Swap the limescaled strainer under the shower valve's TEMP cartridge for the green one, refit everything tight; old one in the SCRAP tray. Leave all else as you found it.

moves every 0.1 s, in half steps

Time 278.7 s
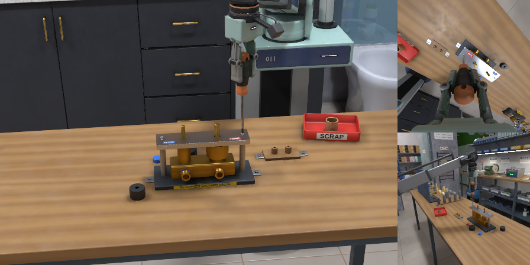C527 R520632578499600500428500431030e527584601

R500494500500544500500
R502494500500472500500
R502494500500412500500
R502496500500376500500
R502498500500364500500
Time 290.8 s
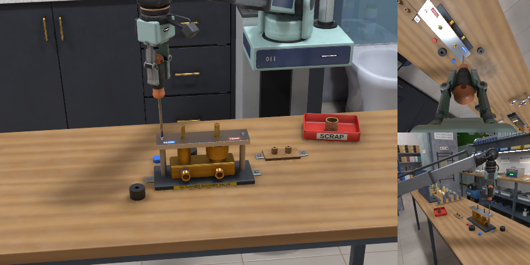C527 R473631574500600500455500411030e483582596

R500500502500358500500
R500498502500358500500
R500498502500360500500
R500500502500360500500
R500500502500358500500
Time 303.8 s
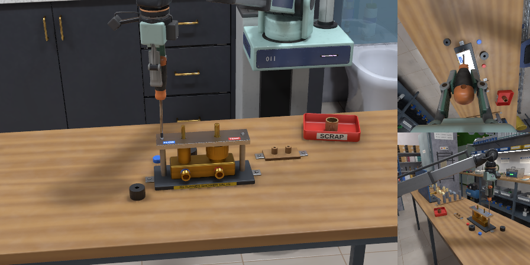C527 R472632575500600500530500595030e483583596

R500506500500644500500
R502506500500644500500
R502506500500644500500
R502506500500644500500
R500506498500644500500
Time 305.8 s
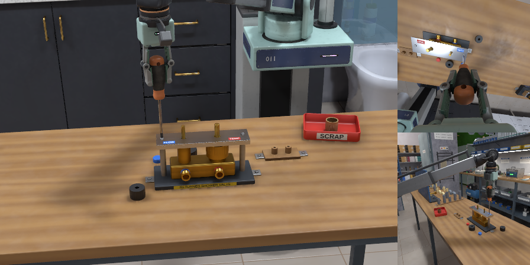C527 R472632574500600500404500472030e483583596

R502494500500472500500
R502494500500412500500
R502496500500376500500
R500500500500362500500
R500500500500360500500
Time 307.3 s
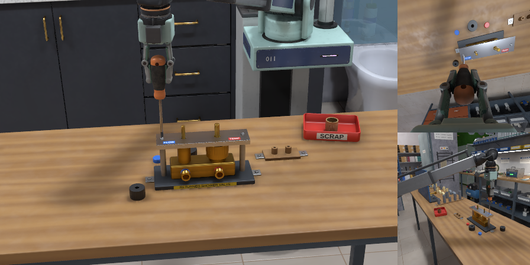C527 R473631575500600500599500489030e484582596

R498500500500358500500
R498500500500358500500
R498500500500358500500
R498500500500360500500
R500498500500360500500
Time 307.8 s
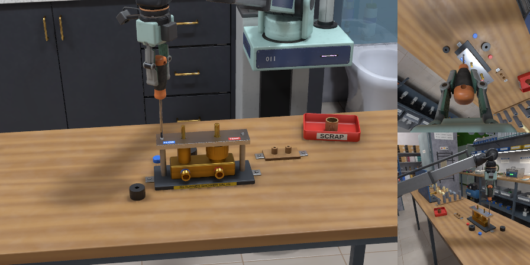C527 R472632575500600500548500587030e483582596

R500498500500358500500
R500500498500366500500
R500506498500406500500
R500510500500452500500
R500508500500484500500
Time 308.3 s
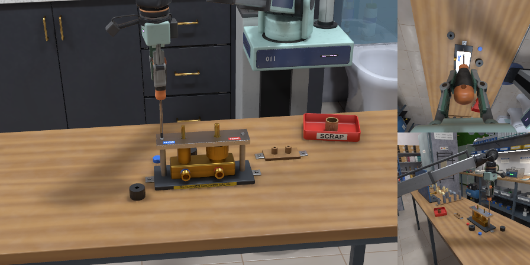C527 R472632575500600500477500597030e483583596

R500506500
hold
hold
R500506500500548500500
R500506500500596500500
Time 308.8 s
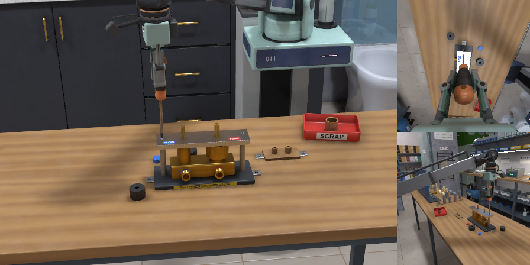C527 R472632575500600500490500600030e483583596

R500506500500632500500
R500506500500640500500
R500506500500644500500
R502506500500644500500
R502506500500644500500
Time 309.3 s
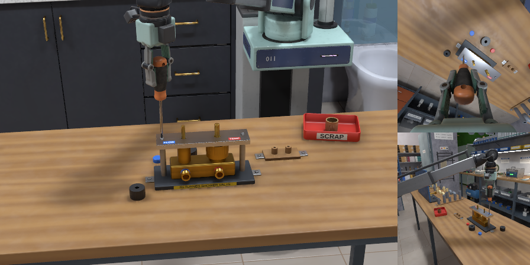C527 R473632575500600500581500559030e483583596

R502506500500644500500
R502506500500644500500
R502506500500644500500
R500506498500644500500
R500506498500644498500
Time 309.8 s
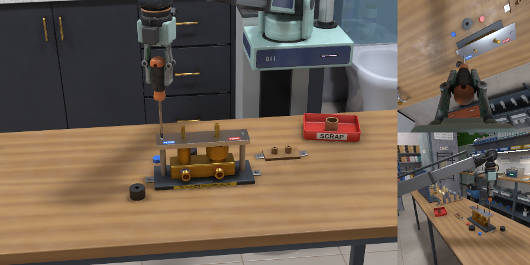C527 R473632575499600500590501457030e484583596

R500506498500644498500
R500506498500644498500
R500506498500644500500
R500506498500644500500
R500506498500644500500
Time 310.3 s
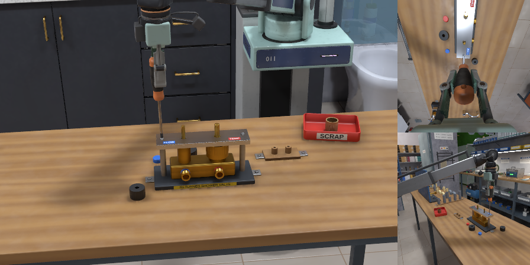C527 R473632574499600500506500400030e484583596

R500506498500644500500
R498506500500644498500
R498506500498644498500
R498506500498644500500
R500504498500636500500
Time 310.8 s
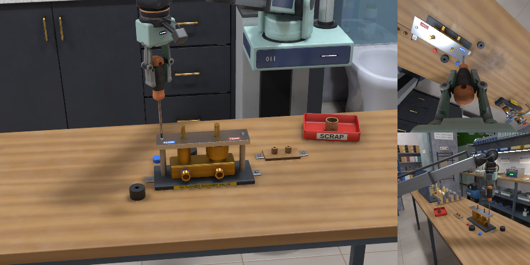C527 R473632574500600500415500447030e483583596

R500500498500598500500
R500496498500544500500
R500494500500472500500
R502494500500412500500
R502496502498376498500
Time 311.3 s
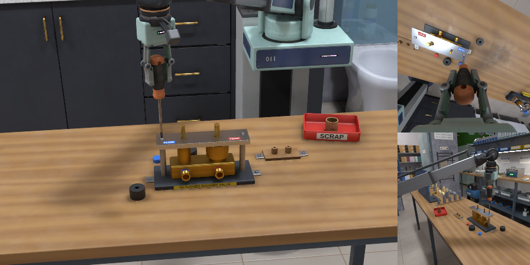C527 R473632574500600500416500446030e483582595

R502500502500362498500
R500500502500360500500
R500500500500358500500
R500500500500358500500
R500500500500358500500
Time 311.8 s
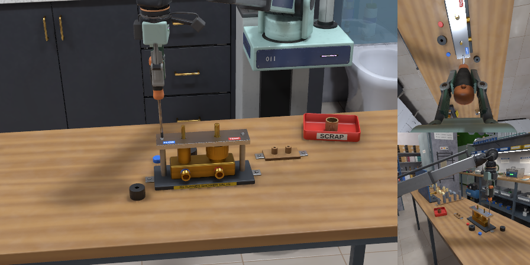C527 R473632574500600500507500400030e483582596

R500500502500358500500
R500498502500358500500
R500498502500358500500
R500500502500360500500
R500500502500360500500
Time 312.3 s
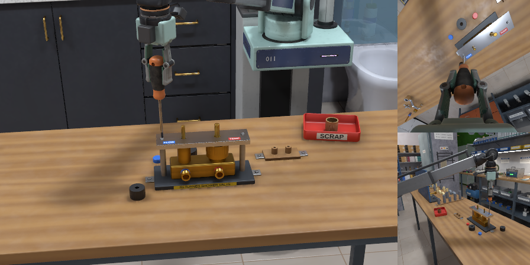C527 R473632575500600500586500449030e483582596

R500500502500358502500
R498500500500358502500
R498500500500358500500
R498500500500358500500
R498498500500358500500
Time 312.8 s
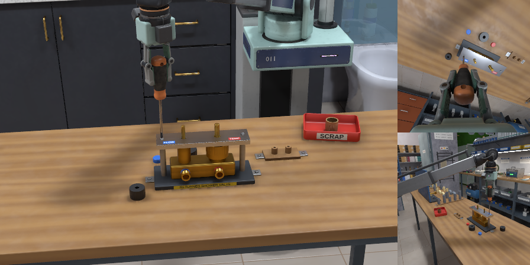C527 R472632575500600500586500551030e483582596

R500498500500358500500
R500500498500360500500
R500500498500360500500
R500500500500366500500
R500504500500406500500
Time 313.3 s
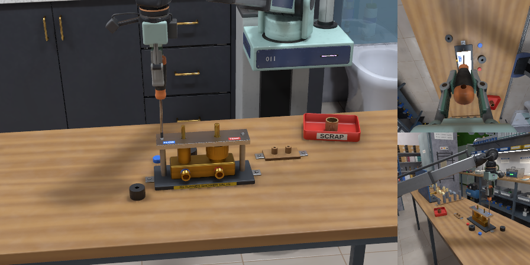C527 R472632575500600500489500599030e483582596

R500510500500450500500
hold
R500506500
hold
hold
R500506500500548500500
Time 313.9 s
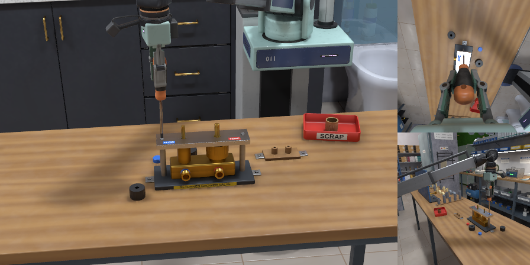C527 R472632575500600500476500597030e483583596

R500506500500592500500
R500506500500626500500
R500508500500634500500
R500508500500638500500
R502508500500638500500
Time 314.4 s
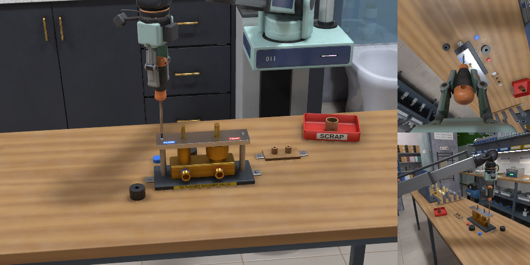C527 R473632575500600500555500583030e483583596

R502508500500638500500
R502508500500638500500
R500508498500638500500
R500508498500638498500
R500508498500638498500
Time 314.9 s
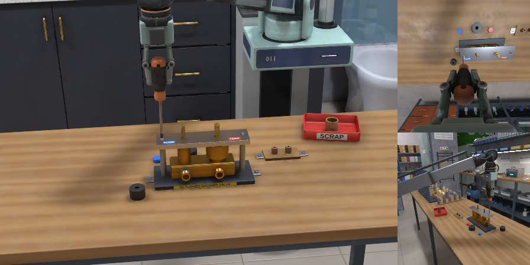C527 R473632575500600500600500496030e484583596

R500508498500638498500
R502508498500638500500
R500508498500638500500
R500508498500638498500
R500508498500634498500
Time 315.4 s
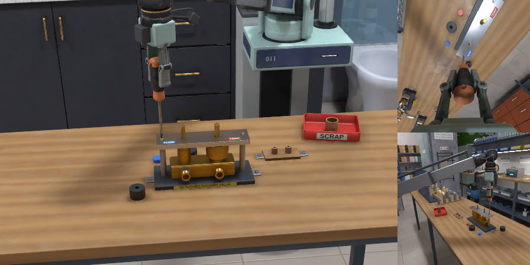C527 R473633575499600500549500413030e484583596

R500508498500608498500
R500508498500574500500
R500508498500540498500
R500508498500520498500
hold
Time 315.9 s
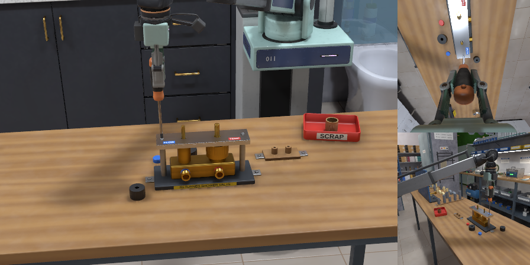C527 R473633574500600500500500400030e483583596

hold
hold
R500508500500532500500
R500506500500560500500
R500508498500580498500
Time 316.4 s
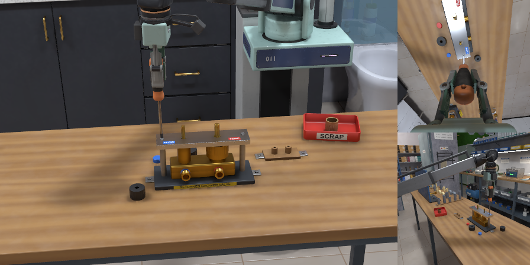C527 R473633574499600500485500401030e484583596

R500508498500586498500
R500508498500588498500
R500508498500590498500
R500508500500590498500
R498508500500588498500
